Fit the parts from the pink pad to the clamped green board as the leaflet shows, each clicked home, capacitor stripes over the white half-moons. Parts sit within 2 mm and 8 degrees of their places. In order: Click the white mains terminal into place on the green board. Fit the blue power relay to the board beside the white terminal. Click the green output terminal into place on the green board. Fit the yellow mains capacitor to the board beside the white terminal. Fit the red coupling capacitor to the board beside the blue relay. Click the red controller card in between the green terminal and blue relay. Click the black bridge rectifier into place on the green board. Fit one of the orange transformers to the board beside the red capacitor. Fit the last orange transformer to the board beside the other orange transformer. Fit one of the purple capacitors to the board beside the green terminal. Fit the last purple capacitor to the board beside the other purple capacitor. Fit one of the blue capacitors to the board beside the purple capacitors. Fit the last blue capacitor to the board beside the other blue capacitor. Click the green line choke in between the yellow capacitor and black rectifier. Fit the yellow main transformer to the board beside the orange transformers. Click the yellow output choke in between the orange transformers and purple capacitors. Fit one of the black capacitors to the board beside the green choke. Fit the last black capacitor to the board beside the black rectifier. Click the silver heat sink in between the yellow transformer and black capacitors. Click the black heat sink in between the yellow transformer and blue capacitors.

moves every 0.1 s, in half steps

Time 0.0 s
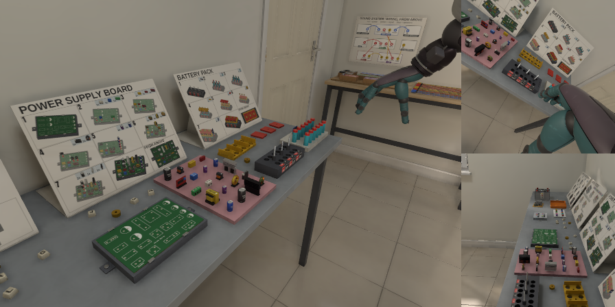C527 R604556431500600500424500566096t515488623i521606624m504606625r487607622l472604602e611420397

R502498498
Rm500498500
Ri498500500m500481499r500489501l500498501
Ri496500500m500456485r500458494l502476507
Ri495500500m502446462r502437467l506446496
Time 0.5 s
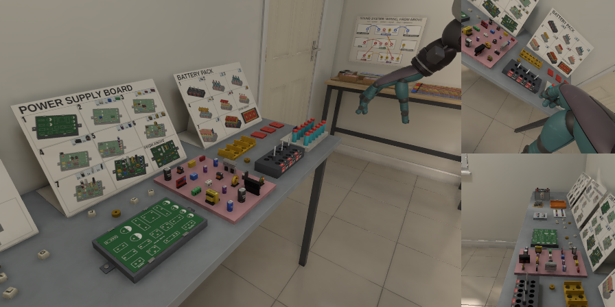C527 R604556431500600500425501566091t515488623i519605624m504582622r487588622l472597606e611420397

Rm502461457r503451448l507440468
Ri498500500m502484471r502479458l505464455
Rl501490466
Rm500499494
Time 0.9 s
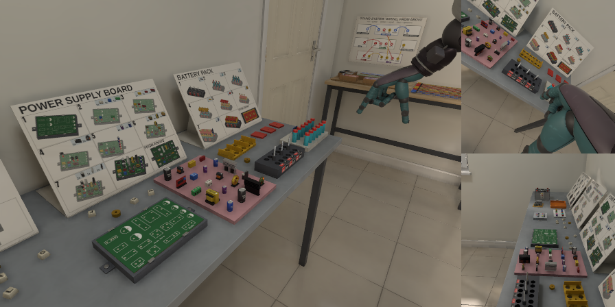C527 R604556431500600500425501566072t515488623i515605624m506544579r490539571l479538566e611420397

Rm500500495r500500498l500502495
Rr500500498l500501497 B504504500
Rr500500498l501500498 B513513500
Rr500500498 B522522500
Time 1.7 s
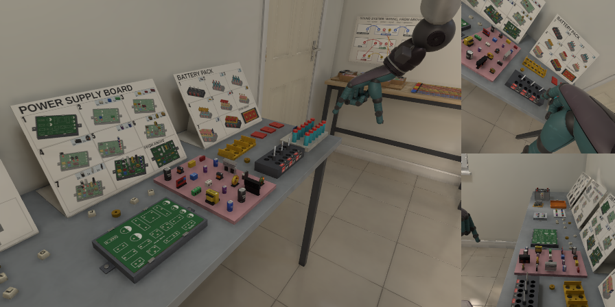C527 R586556430501600500424501565072t515488623i515606624m506544574r490540567l479539560e594420396

R514498499
hold
hold
hold
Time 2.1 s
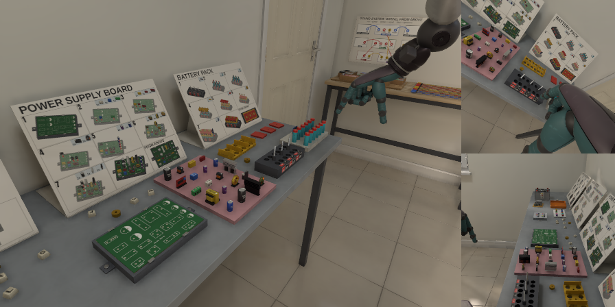C527 R588556430500600500425500566072t515488623i515606624m506544574r490540567l479539560e595420396

hold
hold
hold
R480500497t500508502i500493502
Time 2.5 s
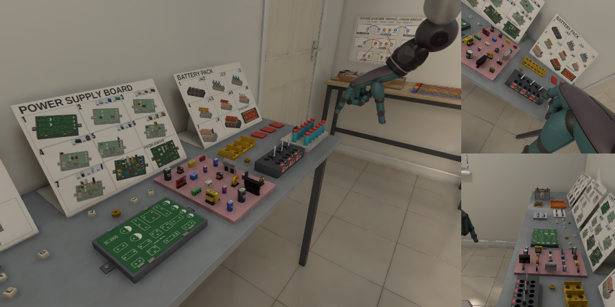C527 R588556430500600500424501566072t515488623i515606624m506544574r490540567l479539560e595420396

R456500497t500512502i500489502
R426500495500498500500t500512501i500487501
R407500494t500510500i500489500
R393500493t500509499i500490499
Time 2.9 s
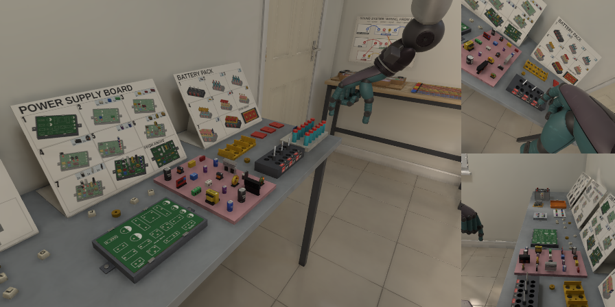C527 R578556430500600500424501565050t515502625i515590626m506544574r490540567l479539560e590420394

R389500493500498500500t500510500i500489500
R385498493t500511500i500488500
R385498495t500511500i500488500
R385498493t500509500i500488500
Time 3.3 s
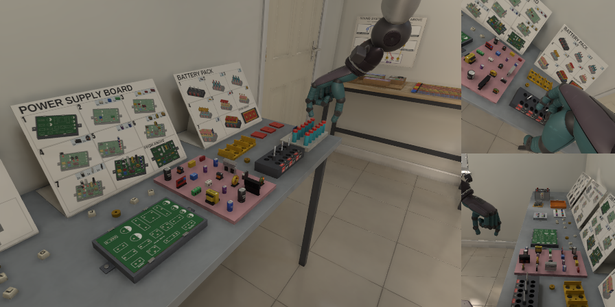C527 R561556429501600499424501565030t515515625i515576625m506544574r490540567l479539560e581420391

R387500493500498500500t500509500i500489500
R385500493t500509500i500495500
R387500493t500502499i500496499
R385500493502498502500t501512497i502485496m500500498r500500498l500501498
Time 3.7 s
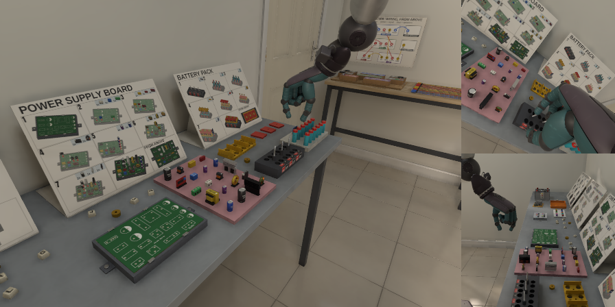C527 R542557428501600499423501564015t515525624i516566625m506544574r490540567l479539560e572421388

R385500493t500503499i500497499m501500500r500500499l500501500
R387500493t501514497i501489497m500500498r500500498l500500499
R387500495500498500500t499499501i498507502m500500501r500500501l500500501
R387500495t500504500i500497500m499500500r500501500l500499500
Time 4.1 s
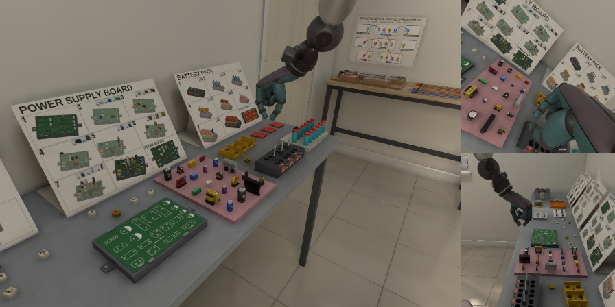C527 R524557428500600500423500563001t516534622i516557623m506544573r490540565l479539559e563423384

R387500495500498500500t499494502i499508502m500500502r500500501l500500501
R387500495m500500501
R385498493500498502500
R385500493
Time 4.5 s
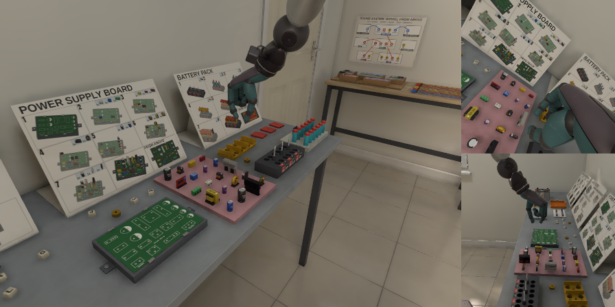C527 R506557427500600499422501563010t515529624i515564625m506544574r490540566l478539560e556427381

R389498495502498502500
R402500496
R418498495502498500500
R448498497500498500500
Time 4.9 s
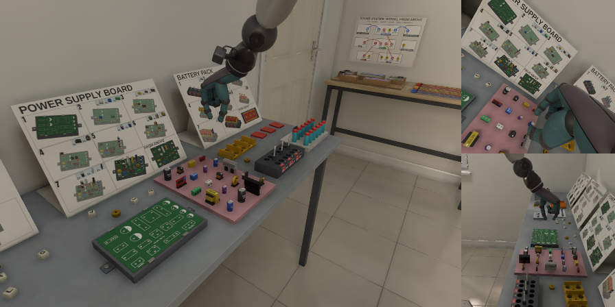C527 R489557426500600500421500562010t515529624i515564625m506544574r490540566l478539560e550432379

hold
hold
hold
hold
hold
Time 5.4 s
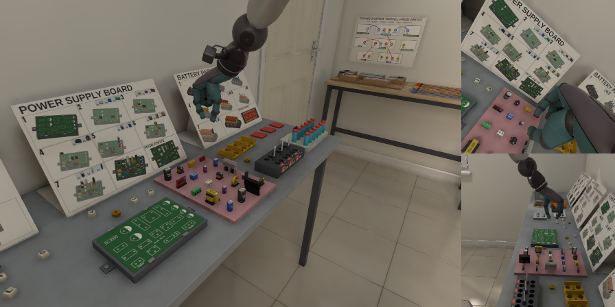C527 R486557426500600500421500561010t515529624i515564625m506544574r490540566l478539560e549433380

hold
R504498500
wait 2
R504498500
R504506500e498508498
R504518500e498522498
R502536498e498538500
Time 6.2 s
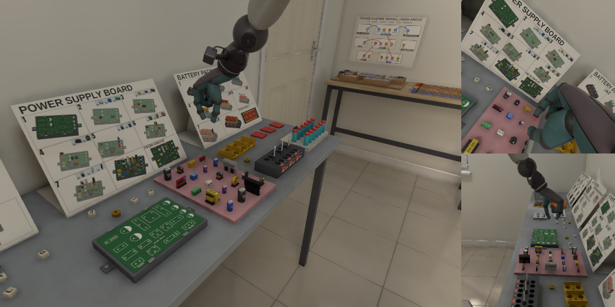C527 R486558426500600500421500561010t515529624i515564625m506544574r490540566l478539560e549434379

R502550498e496552500
R502562498e494562502
R502560500e496562502
R502558500e498560502
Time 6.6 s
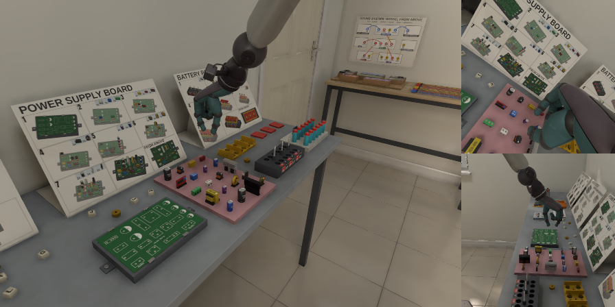C527 R486567426500600500421500561010t515529624i515564625m506544574r490540566l478539560e549443379

R502554500e500558500
R502556500e500560500
R502558500e500562502
R502556500e500560502
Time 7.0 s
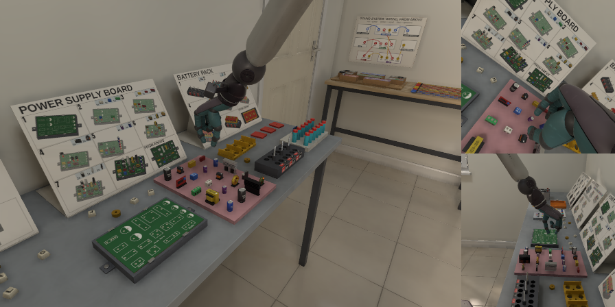C527 R486576426500600500421500561010t515529624i515564625m506544574r490540566l478539560e548452379

R502554500e502556502
R504554500e500556502
R504552500e500554502
R504550500e500552502
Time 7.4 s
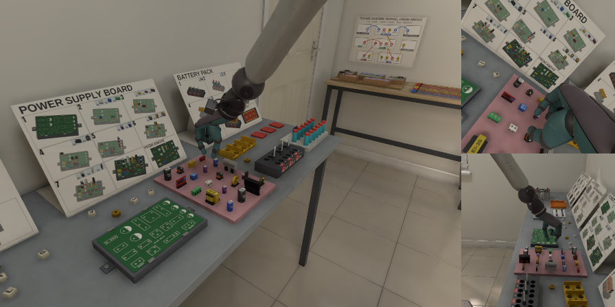C527 R486585426500600500421500561010t515529624i515564625m506544574r490540566l478539560e548461379

R502540498e504546502
R502528498e508536501
hold
R502504500
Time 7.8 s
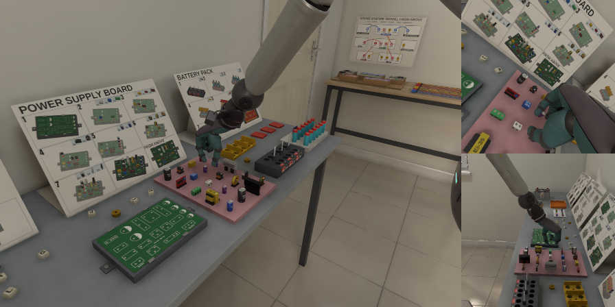C527 R486591426500600500421500561010t515529624i515564625m506544574r490540566l478539560e549467379

hold
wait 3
R502498500
hold
Re504504500
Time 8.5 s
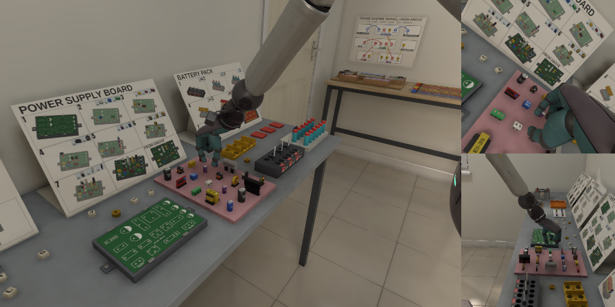C527 R486591426500600500421500561010t515529624i515564625m506544574r490540566l478539560e550467379

Re508506499
Re510508499
Re514508501
Re516508501
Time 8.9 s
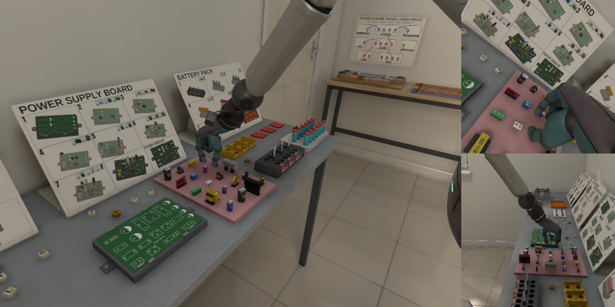C527 R486591426500600500421500561010t515529624i515564625m506544574r490540566l478539560e551468379

Re518510503
Re520512503
R502496498e522514503
Re526516500
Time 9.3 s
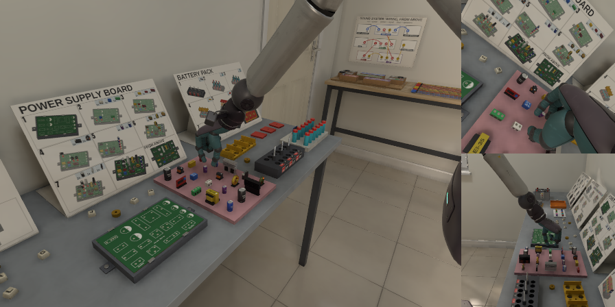C527 R486591426500600500421500561010t515529624i515564625m506544574r490540566l478539560e554469379

Re528518500
Re528520502
R502498500e528522502
Re530524502
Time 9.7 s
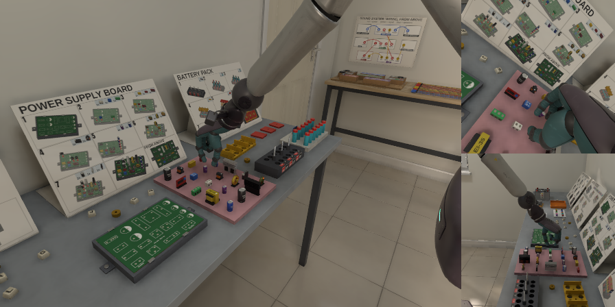C527 R486591426500600500421500561010t515529624i515564625m506544574r490540566l478539560e558472379

Re532526502
Re532528500
Re532530500
Re532530498
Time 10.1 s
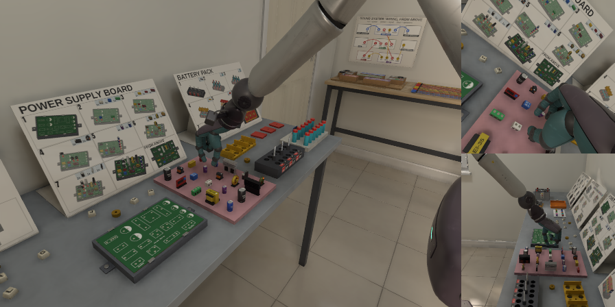C527 R486591426500600500421500561010t515529624i515564625m506544574r490540566l478539560e563476379

Re532532498
Re532532498
Re532534498
Re532534498
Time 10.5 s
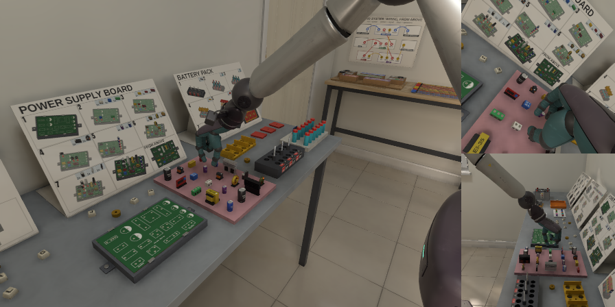C527 R486591426500600500421500561010t515529624i515564625m506544574r490540566l478539560e568480378

Re530536496
Re528536496
Re526536494
Re526536494
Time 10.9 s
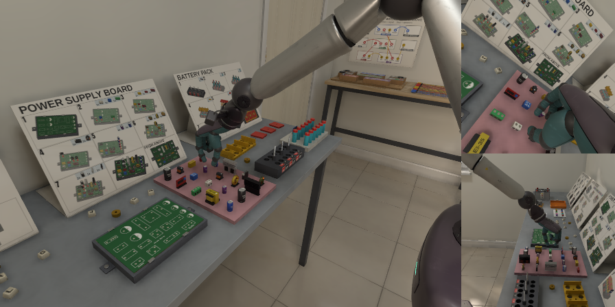C527 R486591426500600500421500561010t515529624i515564625m506544574r490540566l478539560e572486377

Re524538494
Re524538493
Re524540493
Re524542493
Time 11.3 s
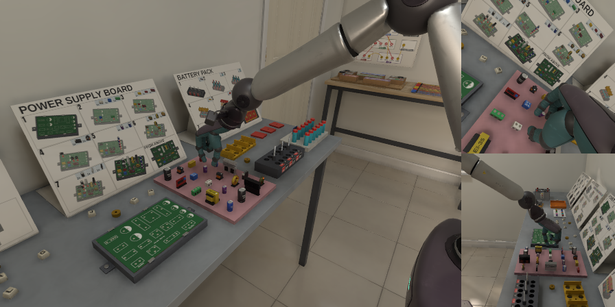C527 R486591426500600500421500561010t515529624i515564625m506544574r490540566l478539560e576492376

Re522542493
Re520542493
Re517542491
Re517544491
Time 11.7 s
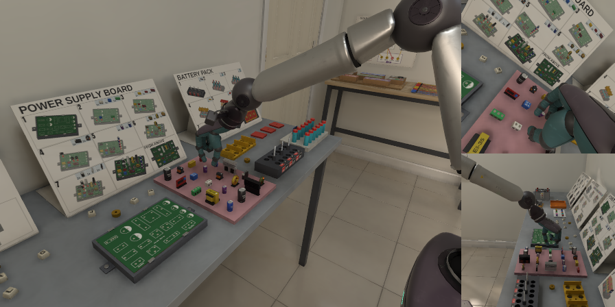C527 R486591426500600500421500561010t515529624i515564625m506544574r490540566l478539560e580498375

Re517546491
R502500498e517546491
Re513542491
Re512536493
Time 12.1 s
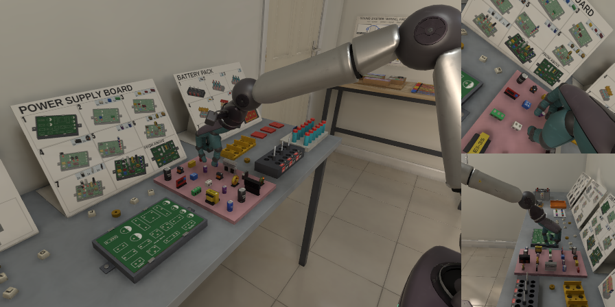C527 R486591426500600500421500561010t515529624i515564625m506544574r490540566l478539560e582505373

R502500500e508532494
Re508528496
Re506524496
Re504522498
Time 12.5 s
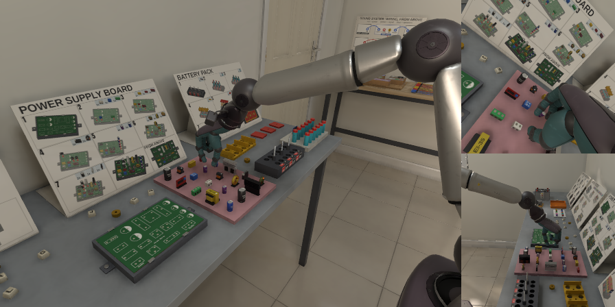C527 R486591426500600500421500561010t515529624i515564625m506544574r490540566l478539560e584509372

hold
Re502516498
hold
hold
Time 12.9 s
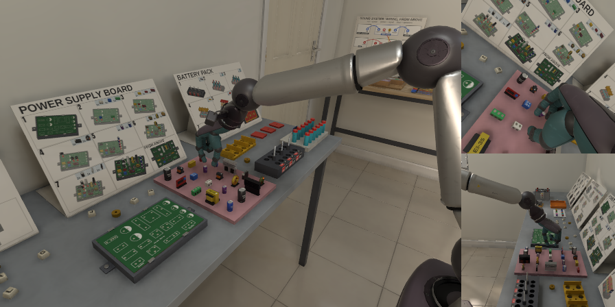C527 R486591426500600500421500561010t515529624i515564625m506544574r490540566l478539560e584512371

hold
hold
R500498498
R500500496502500500500
R500524496
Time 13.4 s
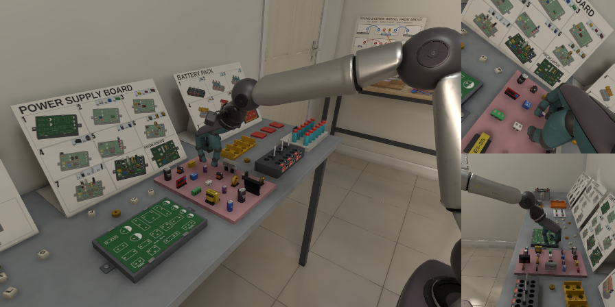C527 R486591426500600500421500561010t515529624i515564625m506544574r490540566l478539560e584512371

R500550496
R500564498
R500558498
R502538498
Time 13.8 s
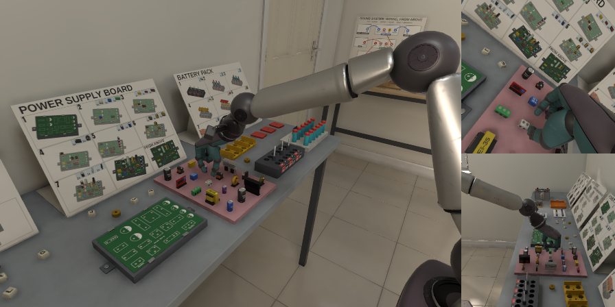C527 R486600426500600500421500561010t515529624i515564625m506544574r490540566l478539560e582513372

hold
hold
hold
hold
R500512500
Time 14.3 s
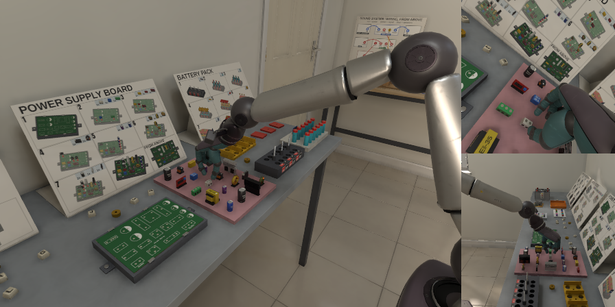C527 R486601425500600500421500561010t515529624i515564625m506544574r490540566l478539560e581514372

R500524498
R500534498
R500534498
R500524498
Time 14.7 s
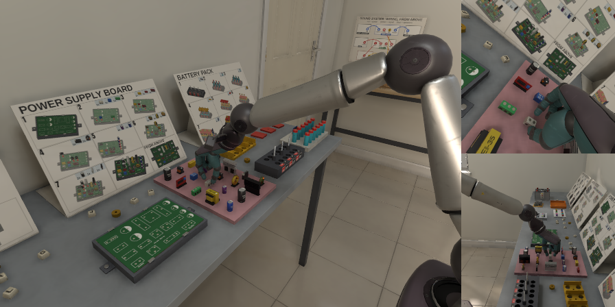C527 R485606425500600500421500561010t515529624i515564625m506544574r490540566l478539560e580515373

hold
R502504500
Rt500505500i500496500
hold
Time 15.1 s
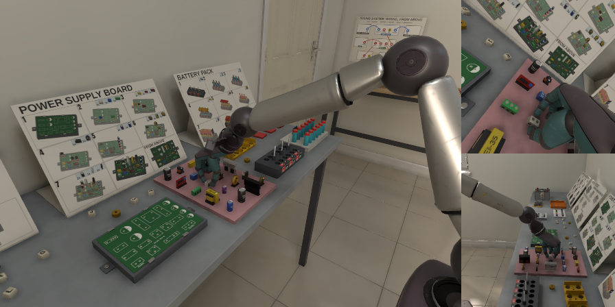C527 R485608425500600500421500561009t515530624i515563625m506544574r490540566l478539560e579515373

Rt500505500i500496500
Rt500505500i500496500
Rt500499500i500496500
Ri500495500
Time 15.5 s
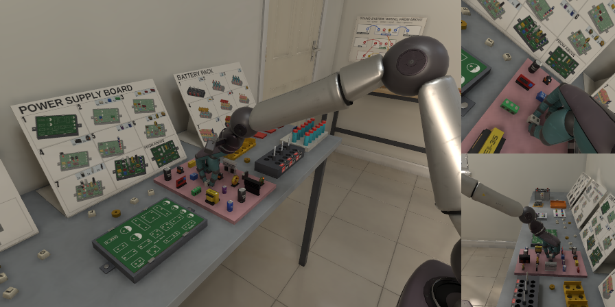C527 R485608425500600500421500561003t515533625i516558626m506544574r490540566l478539560e579515373

Rt500502499i500498500
Rt501509498i501496498m500500499r500500499l501500499
Rt501514497i501493497m500500497r500500497l501500497
Rt501515495i502489495
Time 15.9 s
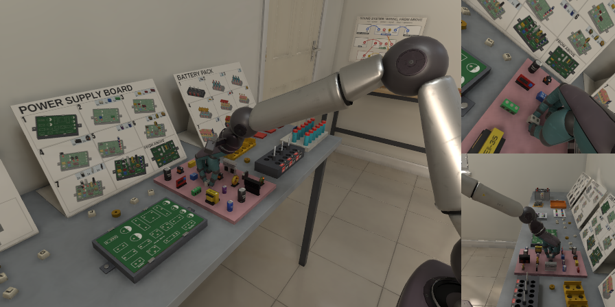C527 R485608425500600500421500561001t515534624i516557625m506544573r490540565l479539558e579515373

R502496500t501514496i502488496m500500497r500500497l501500497
R500480498m500500497r500500497
R497462490m500500497r500500497l500500498
R486450461m500500497r500500497l500500498
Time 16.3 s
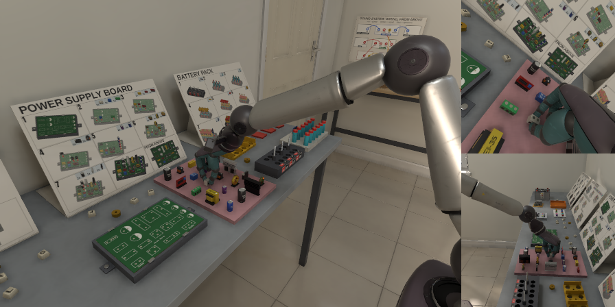C527 R485605425500600500421500561000t515535624i516557625m506544569r490540561l479539555e579515373

R471450426e497478456
R459462394500502500500t502512496m500500497r500501497l500501498e485478445
R452472379e476480437
R448482373500502502500m500500497l500501498
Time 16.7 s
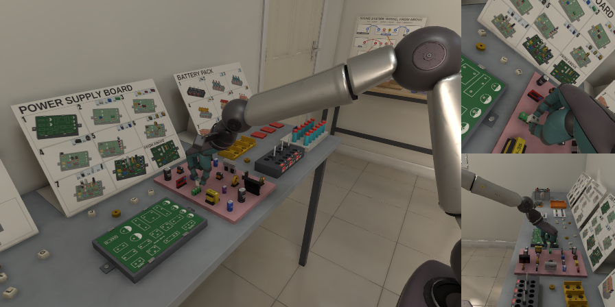C527 R479599411500600501421500562000t515535624i516557625m506544566r490540558l479540553e578511365

R448490371500502502500
R448494369m500501497r499501499l500501499
R448496369
R448498369500502500500
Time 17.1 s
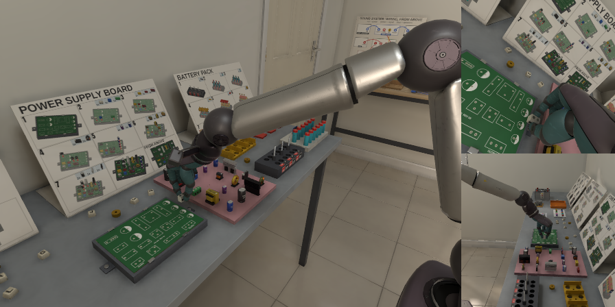C527 R471598391499600501422499562001t515535624i516557625m507545563r490541557l478541551e573509355

R448498369r500502499
R448500369500502502500
R450502369500502502500
R450506373502502502500e457514455
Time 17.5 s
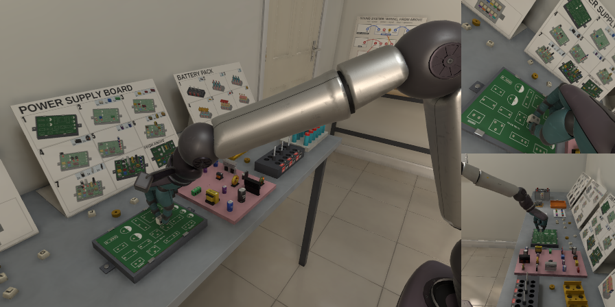C527 R462598370499600501423499563001t515535624i516557625m507545563r490543556l478541551e567510346

R452510379502502502500e453518459
R462520402
R474526432
R488522461
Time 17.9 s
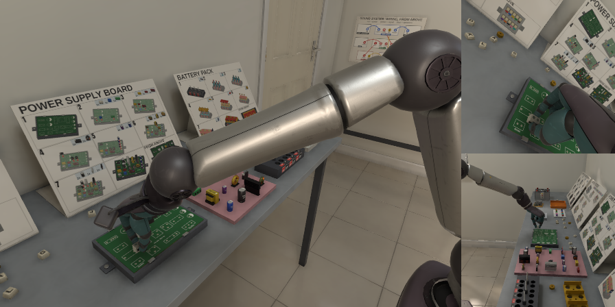C527 R455601354498600502423498564001t515535624i516557625m507545563r490543556l478541551e560512340

hold
R499502492
hold
hold
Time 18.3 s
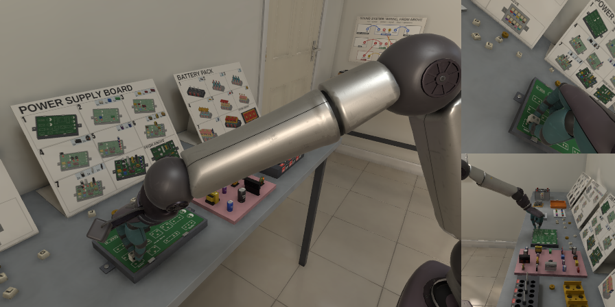C527 R454603351498600502423498564001t515535624i516557625m507545563r490543556l478541551e559513339

hold
R508504498504500506500
R512508493509500509500
R512508493
hold
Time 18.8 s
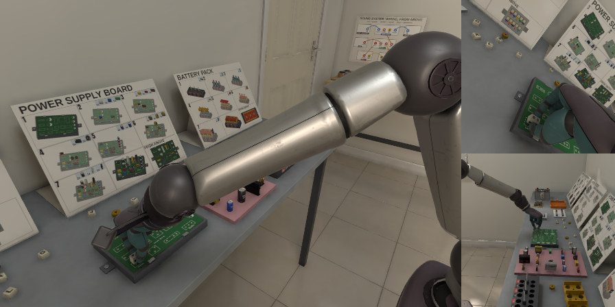C527 R455604350495600505423493564001t515535624i516557625m507545563r490543556l478541551e560512337

hold
hold
hold
R504498500502500502500
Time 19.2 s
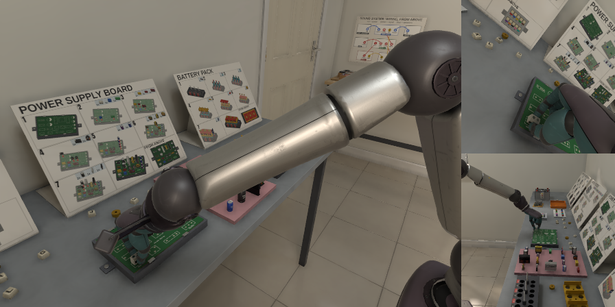C527 R455604351494600506423492564001t515535624i516557625m507545563r490543556l478541551e560512336

hold
R504500500
R504502502
R502504502
